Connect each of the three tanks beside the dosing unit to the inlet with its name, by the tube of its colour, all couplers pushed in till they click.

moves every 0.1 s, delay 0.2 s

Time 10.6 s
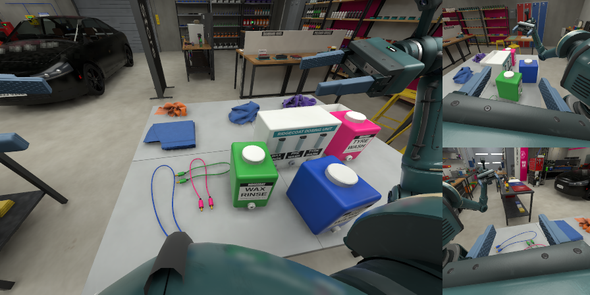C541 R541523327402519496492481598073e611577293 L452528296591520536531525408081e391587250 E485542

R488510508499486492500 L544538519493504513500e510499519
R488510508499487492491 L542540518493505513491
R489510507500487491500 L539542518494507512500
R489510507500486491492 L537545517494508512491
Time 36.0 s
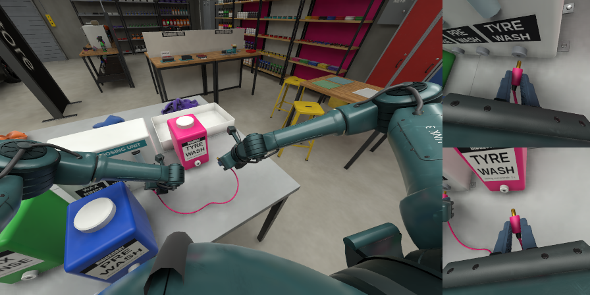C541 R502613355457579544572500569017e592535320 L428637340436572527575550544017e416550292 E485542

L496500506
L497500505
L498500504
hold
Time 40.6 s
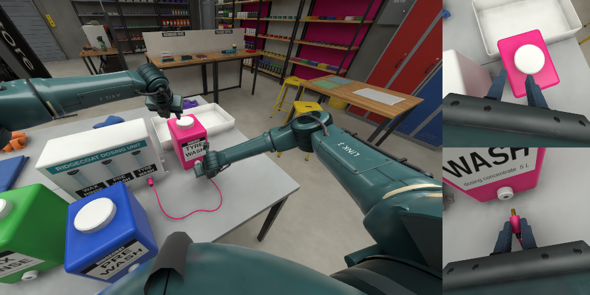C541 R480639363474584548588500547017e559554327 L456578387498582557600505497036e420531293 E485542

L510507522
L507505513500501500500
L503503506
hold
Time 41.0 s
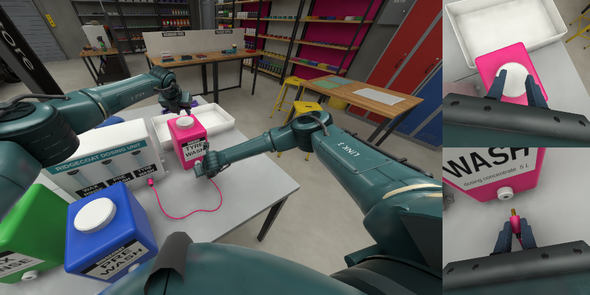C541 R480639363474584548588500547017e559554327 L461582399505582557600500492036e434536298 E485542

hold
L500500500
hold
R499500501 L500501500
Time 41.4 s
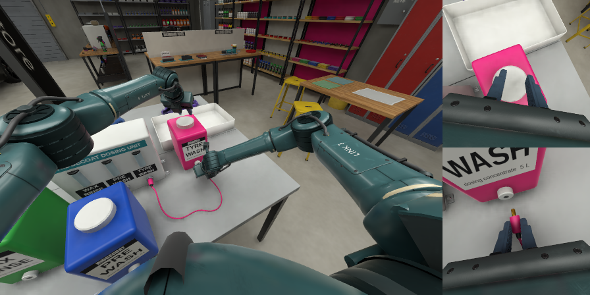C541 R480639363474584548588500547017e559554327 L462582400505582557600500491036e435536298 E485542

R495500504 L498506499
R490500508 L497511498
R490500509500499500500 L496514497
R492500508 L497514497
R495500508 L499513499
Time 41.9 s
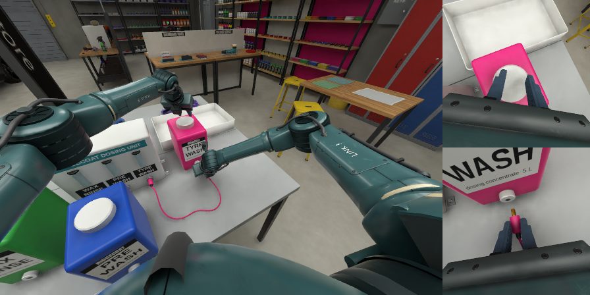C541 R477639365474584548588500547017e556555327 L461586399505582557600501491036e433538297 E485542

R496500507 L500511500
R496500507 L500511500
R496501506 L499514500
R498501504
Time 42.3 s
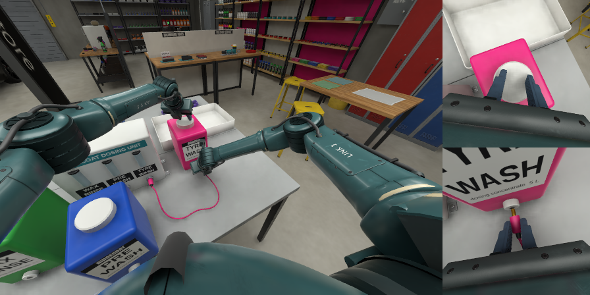C541 R475639368474584548588500548017e553555327 L461588399505581558600500491036e432539298 E485542

hold
hold
R497500507 L500514500
R495500511e493497500 L501514499
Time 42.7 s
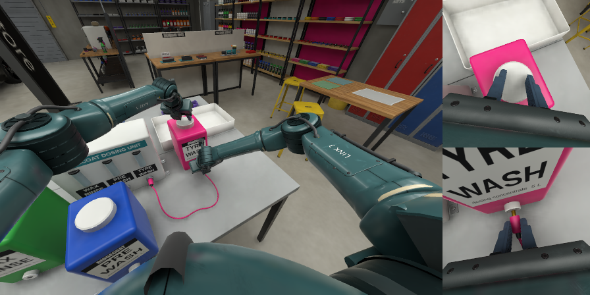C541 R475639369474584548588500548017e553556327 L460588400506581559600499491036e431540298 E485542

R493500514 L501514498
R492500516 L502514498498500501500
R492500516 L502514497
R491500518
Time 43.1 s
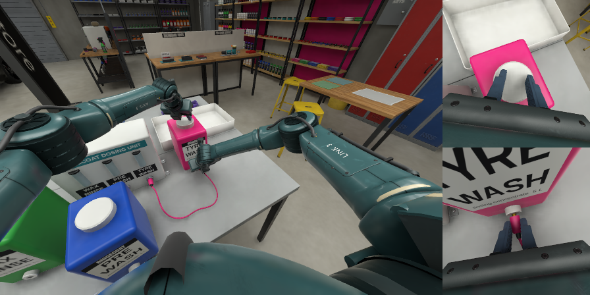C541 R474639371475585546588500548017e550555328 L460588400505580560600500492036e430540298 E485542

R491500518 L502514497
hold
hold
hold
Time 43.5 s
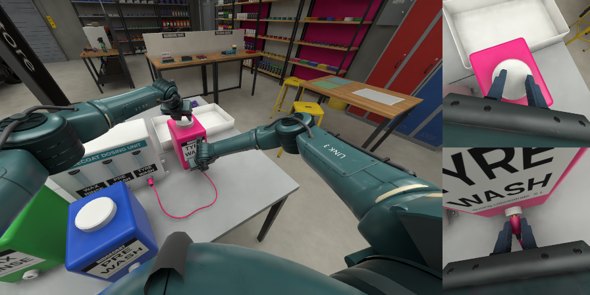C541 R473640372475586545588500548017e549555327 L460588399505580560600499492036e429539298 E485542

hold
hold
hold
hold
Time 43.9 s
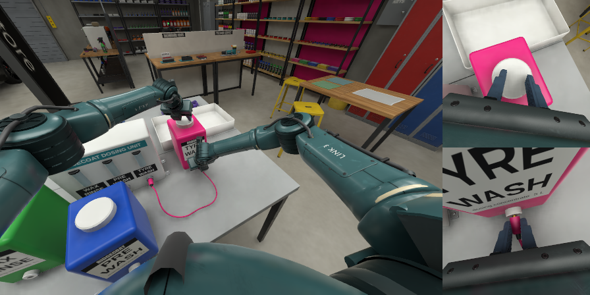C541 R473640372475585546588500548017e548555327 L460588399505580560600500492036e429539298 E485542

R497499508 L502516498
R499499505503500502510 L503517497
R500499503503500502508 L503518497
R501500500 L503519496
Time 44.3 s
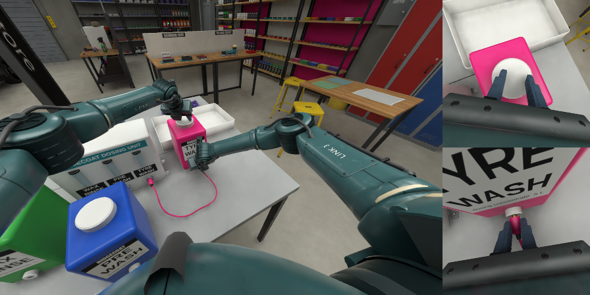C541 R473639372475585546588500548019e549555327 L461588399506580560600499492036e429539297 E485542

R504502495
R505502492500499500500
R507503490
R507503488500498500500
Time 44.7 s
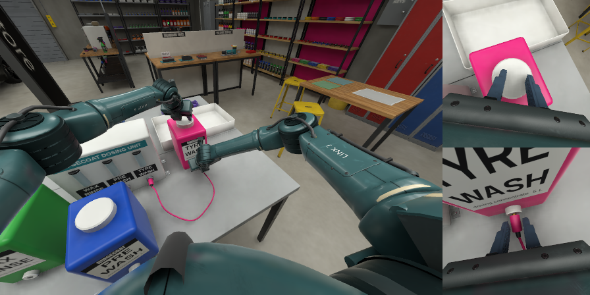C541 R474639370474584548588500548025e552555327 L461588399506579561600499492036e429539297 E485542

R505503490
R503502494
hold
R501501501
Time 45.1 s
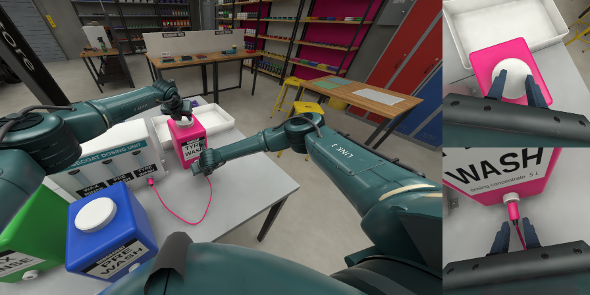C541 R476640366473584548587500550025e555555327 L461588399506579561600499492035e429539297 E485542

hold
R500501501500500500475
hold
hold
hold
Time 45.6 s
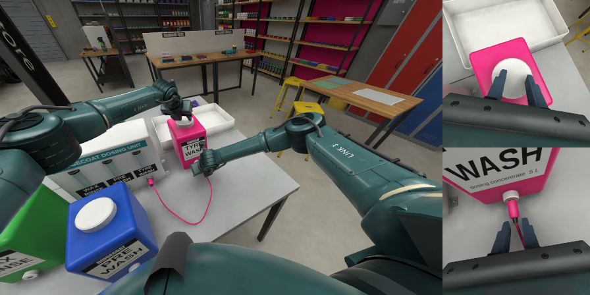C541 R476640366473583548587500550013e556555327 L461588399506579561600499492035e429539297 E485542

hold
hold
R500501503
R498501506
R496501509e494498500
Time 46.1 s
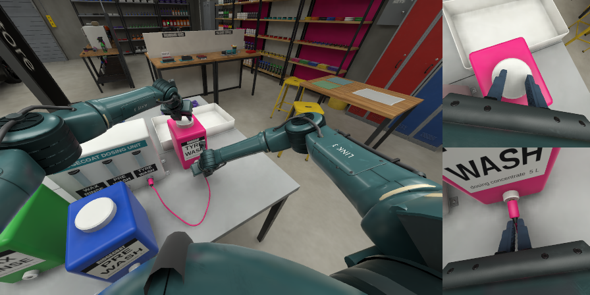C541 R476640366473584548587500550006e555555327 L461588399505579561600499492035e429539297 E485542

R495501512e490498501
R493501515
R492501518
R490501521
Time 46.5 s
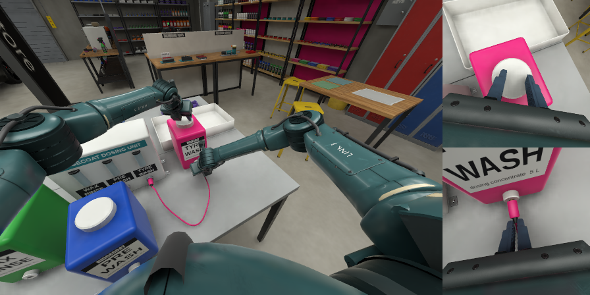C541 R476639367474585546587500550006e553554328 L460588399505579561600499493035e428539298 E485542

R489501523
R490501522
hold
hold
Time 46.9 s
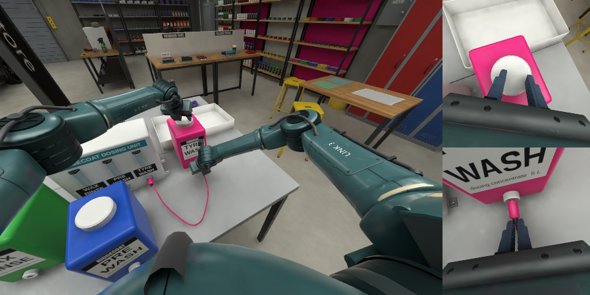C541 R475639368474586545587500550007e551554329 L460588399505579561600499492035e428539298 E485542

hold
hold
R495502515
R495502516
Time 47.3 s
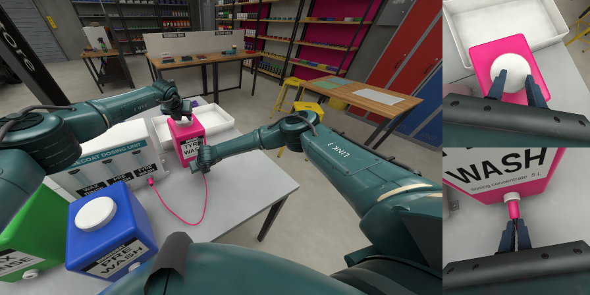C541 R474639369474585546587500550007e551554328 L460588399505579561600499492035e428539298 E485542

R494502518
R493502519
R492502521
R492502521
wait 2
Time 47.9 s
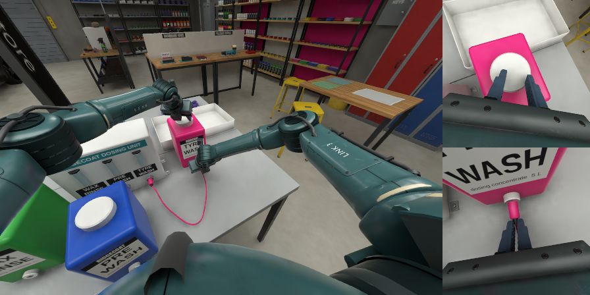C541 R473639370474585545587500550007e550554328 L460588399505579561600500492035e428539298 E485542

hold
hold
hold
hold
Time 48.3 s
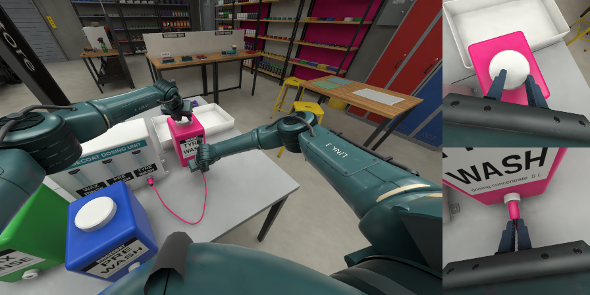C541 R473639371473585546587500550007e550555328 L461588399504579561600502492036e429539298 E485542

hold
R495503514
R494504514
hold
R494505513
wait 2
R495504510 L503515499
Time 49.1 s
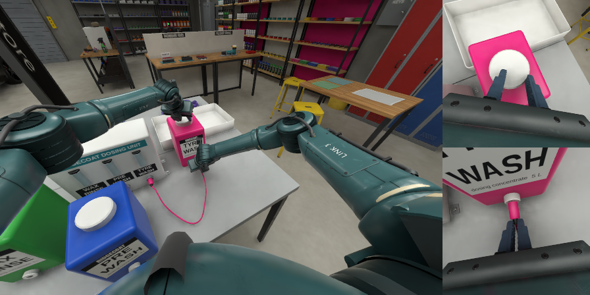C541 R473639371474585546587500550007e549555328 L460588399503579561600503491037e429539298 E485542

R497503508 L503510499495500498540
R498503506 L503505499
R499502504 L500499500497500498540
L494495505498500498540
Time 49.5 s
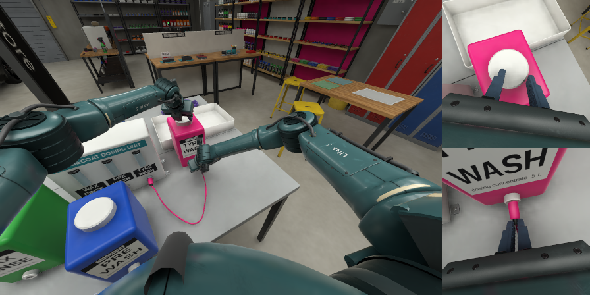C541 R473639370473584547587500550007e550554327 L462588398504581558600502491053e430538298 E485542

L491492512499500499540
L493495515499500499540
L493499515500500499534
L495501510500500500500
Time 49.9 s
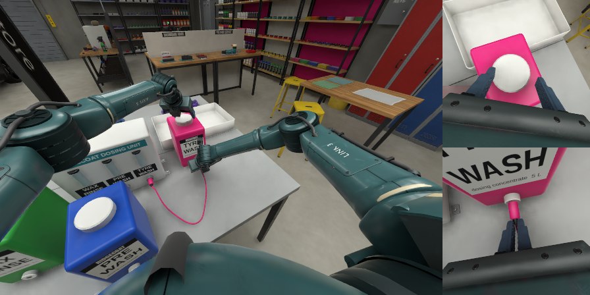C541 R473639370473584547587500550007e551554327 L459585401505582557600500491085e435539298 E485542

L498501504
hold
hold
hold
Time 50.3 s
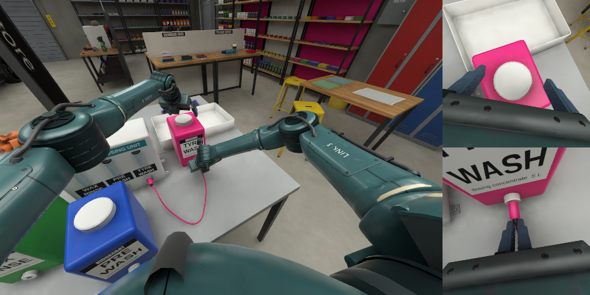C541 R473639370473584547587500550007e551555327 L458585404505582558600500491110e440540299 E485542

hold
hold
L499502502
hold
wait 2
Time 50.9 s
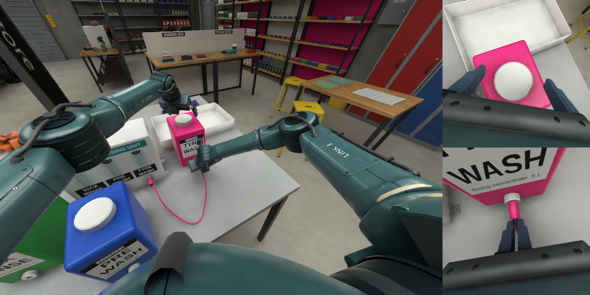C541 R473639370473584547587500550007e551555327 L458585404505582558600500491110e441540299 E485542

L499506501502499500500
L499511501504499500500
L498513502506500499500
L499513502506501499500
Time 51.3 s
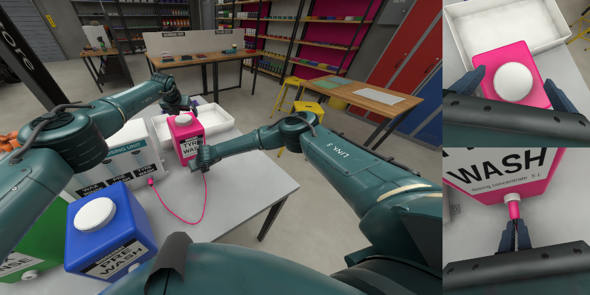C541 R473639370473584547587500550007e551555327 L458587404504580560600501492110e437541299 E485542

L500511501505500499500
L501508501503500499500
hold
hold
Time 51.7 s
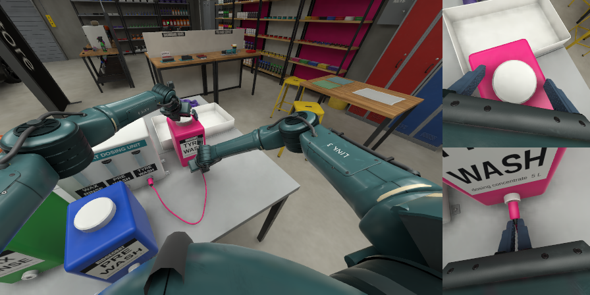C541 R473639370473584547587500550007e551555327 L458592404506575566600500491110e431543298 E485542

hold
L499501501500500500460
L499501501500500500460
L500501501500500500460
L500501501500500500460
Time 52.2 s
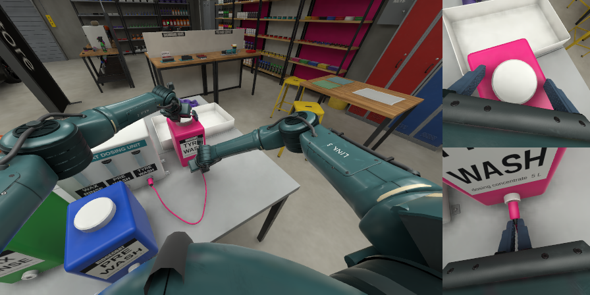C541 R473639370473584547587500550007e551555327 L458592404506575566600500491102e431543298 E485542

L500501501500500500460
L500501501500500500460
L501501500500500500490
L501501500500500500490
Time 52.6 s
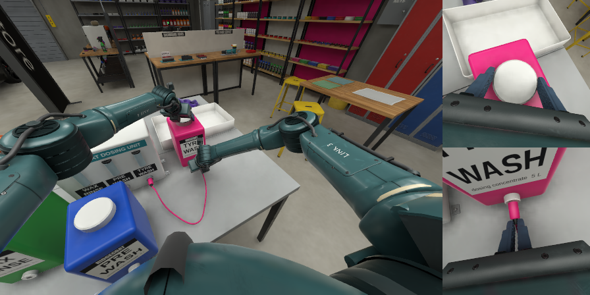C541 R473639370473584547587500550007e551555327 L458592404506575566600500491078e431543298 E485542

L501501500500500500490
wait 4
R498502505 L501505499
R498502506 L502508498
R496503508 L503511496
R495503511 L504513494
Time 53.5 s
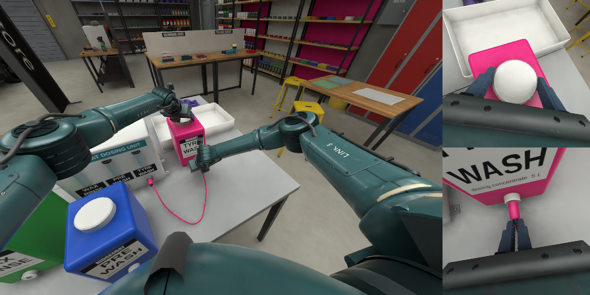C541 R473639370473584547587500550007e551555327 L458592404506574567600500491078e430543298 E485542

R494504513 L505514492
R493504516 L507514491
R492504517 L507515490
R491504519 L507515490
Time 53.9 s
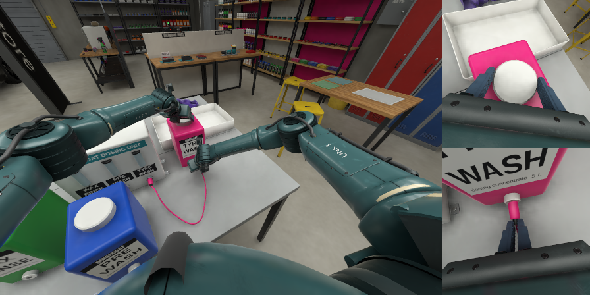C541 R473639370474585546587500550007e550555328 L457592404506572569600501491078e428543298 E485542

hold
hold
hold
R491503517
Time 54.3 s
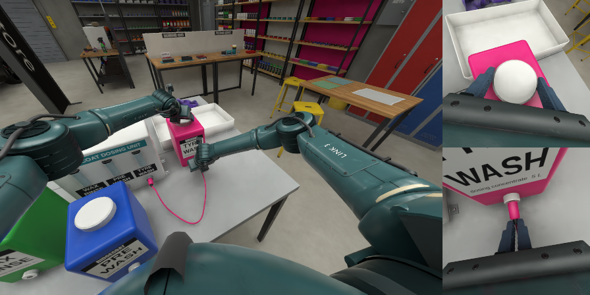C541 R473639371475586545587500550007e549555328 L457591404505572570600501492078e427543297 E485542

L507515493
R490503516
R489503516
R489504516
R489505516
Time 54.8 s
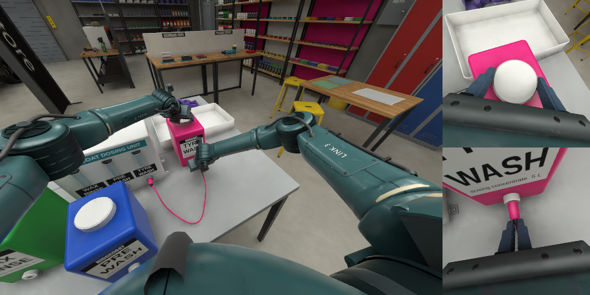C541 R473639371475586545587499549007e549555328 L457592404505572569600501492078e428543297 E485542

R489506516
R489507516
R490507516
R491507517
R492507517
hold
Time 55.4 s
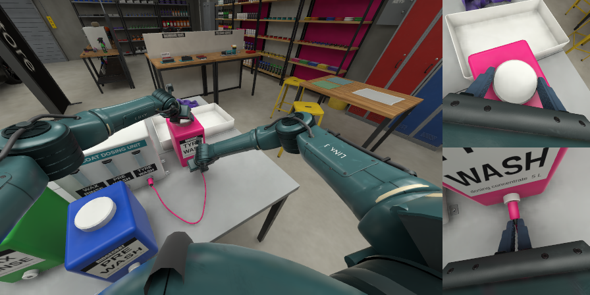C541 R473639371475585546587499549007e549555328 L457591404505572570600501492078e427543298 E485542

R493506518
R493505518
R492504518
R492503517
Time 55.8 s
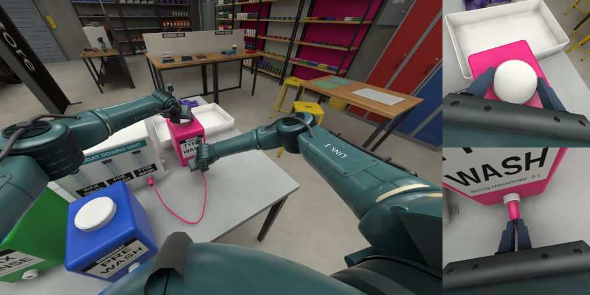C541 R473639371474585545587500550007e549555328 L457591404505572570600501492078e428543298 E485542

R491503517
R491503516
R491504516
R491505516
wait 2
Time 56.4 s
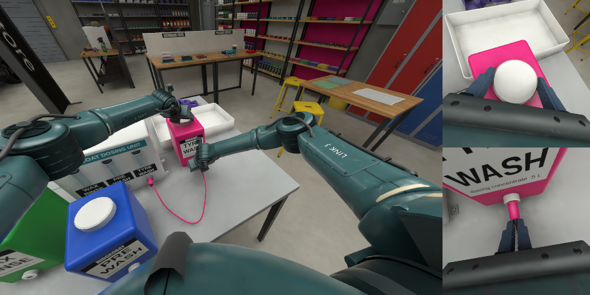C541 R473639371475585545587499550007e549555328 L457592404505572570600501492078e428543298 E485542

R490504517
R490503517
R489503517
R488504516
R488505516
R488507516
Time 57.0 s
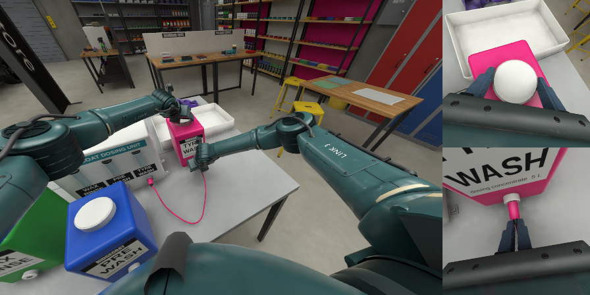C541 R473639371475586545587499549007e549555328 L457592404505572569600501492078e427543298 E485542

R489507517
R490508518
R492507518
R492506519
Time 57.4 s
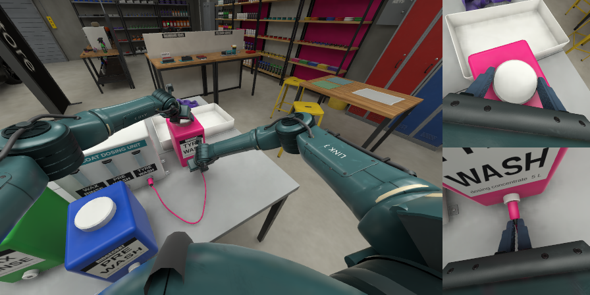C541 R472639371475585546587499549007e549555328 L457591404505571570600501492078e427543298 E485542

R492505519
R492504519
R491503518
R490503517e491502498
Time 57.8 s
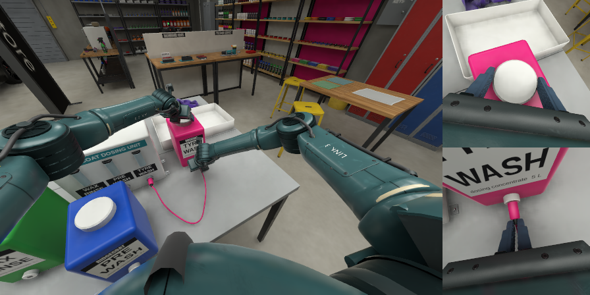C541 R473639371475586545587500550007e549555328 L457591404505572570600501492078e428543298 E485542

R490504517
R490505517
hold
hold
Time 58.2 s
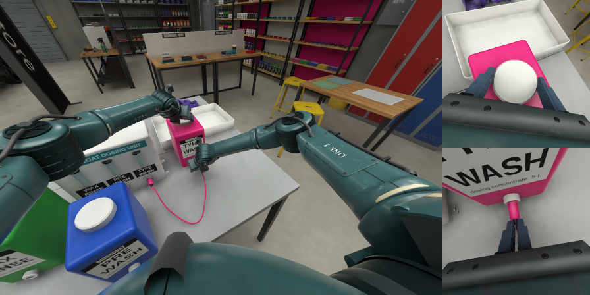C541 R473640371475586545587499549007e549555328 L457592404505572570600501492078e428543298 E485542

R493504512 L506511494
R496502507 L504508496
R498501503 L503505497
R500501499501500502529 L502502496496501500532
R500500498 L501501497
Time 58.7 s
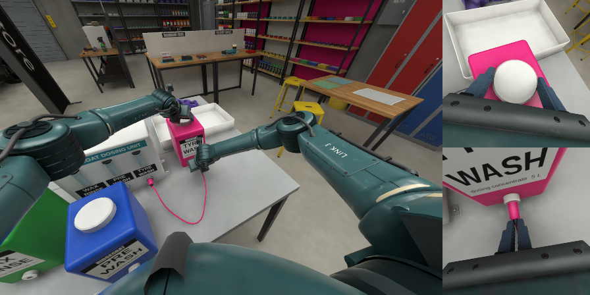C541 R473639370474585547587500550007e551554327 L457592404506573568600500492078e429543297 E485542

L500500498
hold
hold
hold
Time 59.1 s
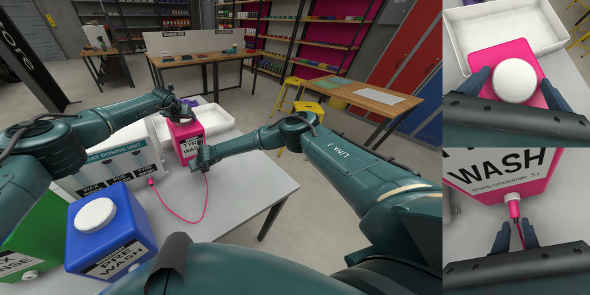C541 R473639370473584547587501549032e552555327 L458592403506575566600500491104e429543297 E485542

R500501500
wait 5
L501500499
hold
hold
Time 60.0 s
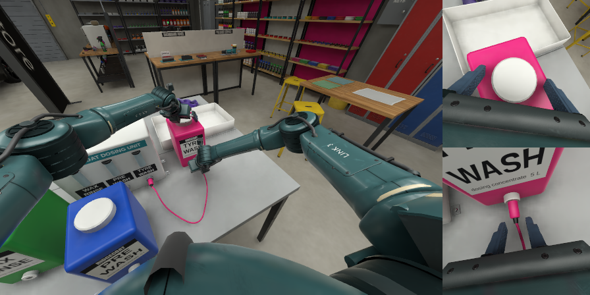C541 R473639370473584547587501550036e552555327 L458592403506575566600500491110e429543297 E485542

hold
R501493498 L499492498
R502483496 L497483495
R504469493 L492473486e476478494
R507458490500500500517e516469504 L487470476500500500490
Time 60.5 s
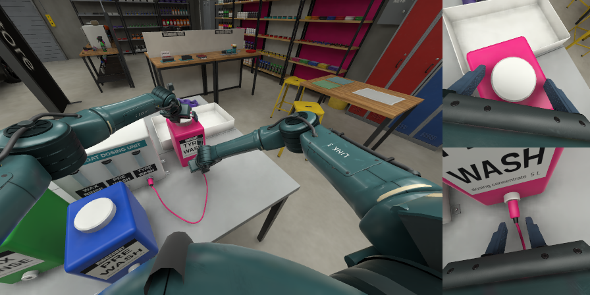C541 R474637369473584547587501550036e553553327 L458590402506575566600500491110e427540296 E485542

R511452486500498500500 L478474466499503500500
R516451482500495500531 L472481459498508500486
R522455478500492500500 L470486456498514501500
R527458475501490500531 L470488454497518501490
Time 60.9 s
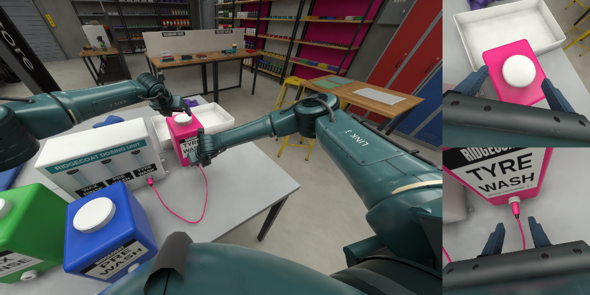C541 R477619364472584547586500551054e563539328 L451579391508575565599500488095e408531288 E485542

R530460473501489500500e544472488 L471489454497521501500
R530460472501488501530e547472483 L470489454497522501490
R530461472500488501500 L470491453497522501500
R530463473500489500516 L470492453497521501491
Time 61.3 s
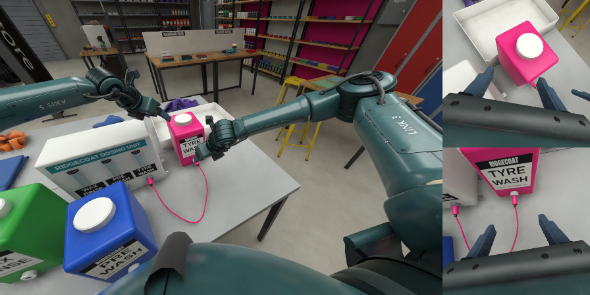C541 R489602354465583544578500563090e581528323 L439574372523577559593501463076e389530272 E485542

R530462474500489500500 L469493452497522501500
R528464474500490500500 L469495452497522501490
R524470478500492501500e533492474 L469497452497522502500e482504463
R519476484500495500500e525493478 L468498452497522502496e484502466
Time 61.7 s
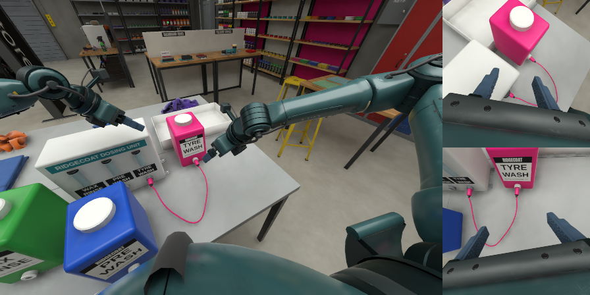C541 R501585343458582538566500575110e600522312 L426570352538580547578501437059e377533256 E485542

R513484489500497500500 L467499451497522502500
R508490493 L467501451498522502500
L467502451498522502500
L467503452498521502500
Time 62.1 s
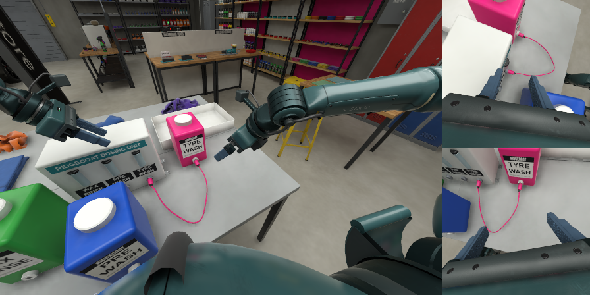C541 R509576337455582536561499579110e608520306 L414569332547582532556500417050e371535241 E485542

L467503454499519502500
R500500500 L468503455499517502500
L473503462499512502500
L479502470499507501500
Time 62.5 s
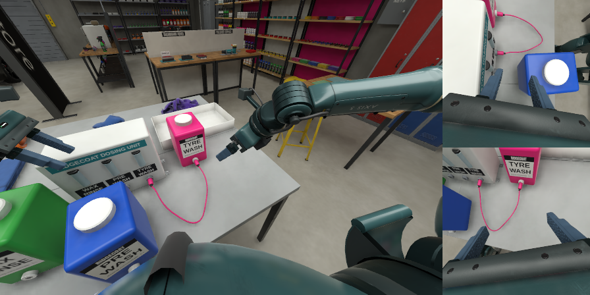C541 R509576336455582536561499579110e608520305 L400570312551584517530501405050e369537228 E485542

L486502481
L491501488
hold
L499500498500501500500
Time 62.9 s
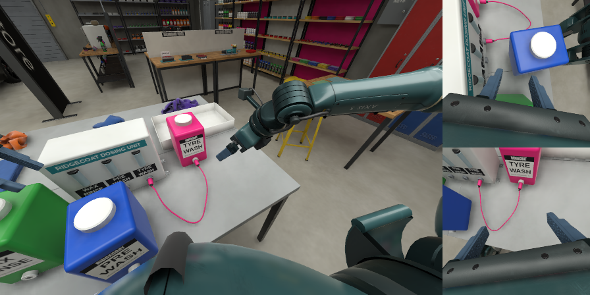C541 R509576336455582536561499579110e608520305 L393571301551585512522500402050e369538221 E485542

hold
hold
hold
B500502500
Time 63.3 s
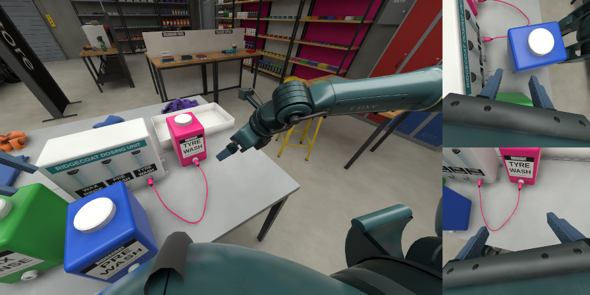C541 R509576336455582536561500579110e608520305 L392571300552585511521500402050e369538221 E485542

B499504499
B498508498
B497511498
B497514498
B497517497
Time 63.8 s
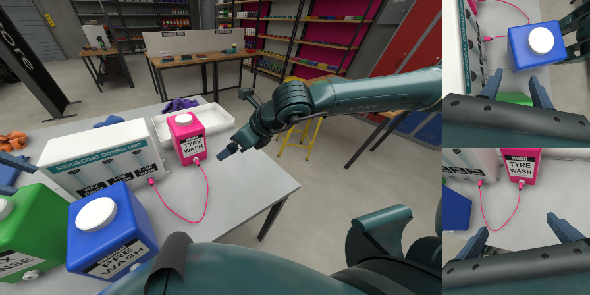C541 R509576336455582536561500579110e607520305 L392571300552585511521500402050e368538221 E485542

B496520496
B495523495
B494526495
B494528495
